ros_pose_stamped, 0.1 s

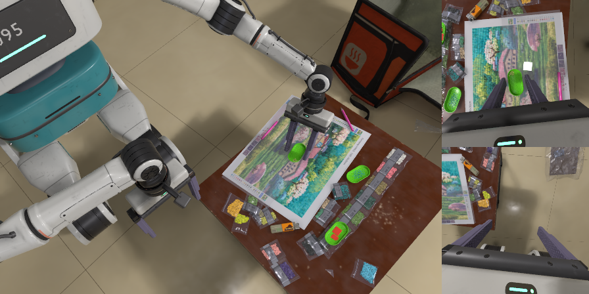R 370 47 181, 0 0 -100, 0 -100 0, 128. L 405 470 19, 8 -33 -94, -97 -24 0, 52. Camera 730 -11 951, -46 29 -84, 66 74 -10
right_pose: {position: {x: 0.3696, y: 0.0470, z: 0.1809}, orientation: {x: 1.000, y: 0.000, z: 0.000, w: 0.000}}
right_gripper: {position: 0.1280}
left_pose: {position: {x: 0.4048, y: 0.4697, z: 0.0191}, orientation: {x: 0.776, y: -0.607, z: 0.136, w: 0.105}}
left_gripper: {position: 0.0524}

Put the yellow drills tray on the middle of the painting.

left_pose: {position: {x: 0.4049, y: 0.4696, z: 0.0206}, orientation: {x: 0.776, y: -0.607, z: 0.136, w: 0.105}}
